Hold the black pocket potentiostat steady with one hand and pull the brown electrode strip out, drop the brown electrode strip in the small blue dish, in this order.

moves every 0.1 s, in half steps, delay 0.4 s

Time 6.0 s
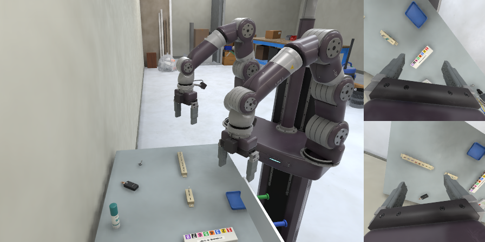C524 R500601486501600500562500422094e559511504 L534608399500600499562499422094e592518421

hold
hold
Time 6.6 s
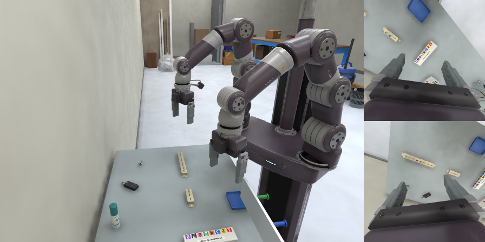C524 R499601487501600500561500421094e557511502 L531608399500600499561499421094e588518418

R490506494501484499460 L484504512497508506464
R472514486504468498460 L462512522494518513500
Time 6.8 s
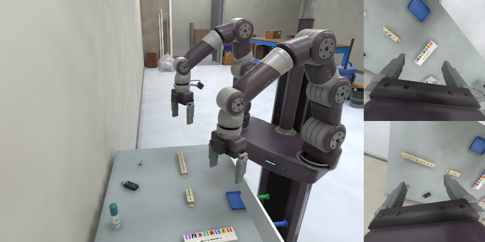C524 R499601486501600500561500421094e556511502 L531608398500600499561499421094e588518418

R458520478507458495470 L445518531490526518500
R449524476507450495500 L434520538488530519500
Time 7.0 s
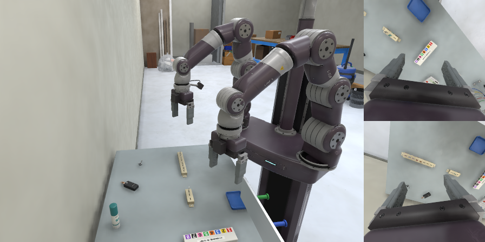C524 R499601486501600500562500422093e556511502 L531608399500600499561499420094e588518418

R446528473507448495500 L427522542490530520500
R443530471508446497500 L425522545491530525500
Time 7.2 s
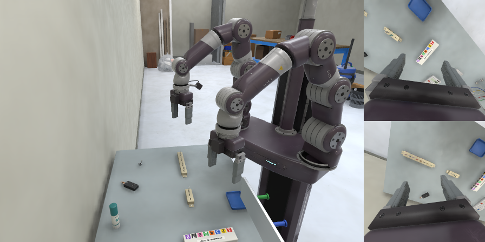C524 R495603484502600502573500432049e552511501 L525610401494600496554500416058e587519419

R442530469507446498500 L425524548494532524500
R440532471508446500500 L422524551494532524500
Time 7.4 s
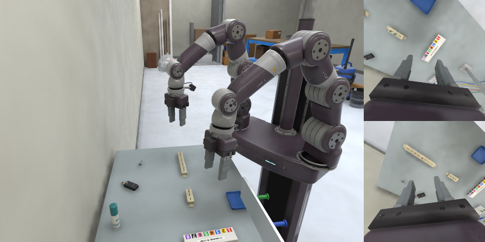C524 R491605482504600505582500443049e544513498 L520612404489599493546499411058e584520421

R437534471508448500500 L422526551494532524500
R436534470507448501500 L422526551496532526500
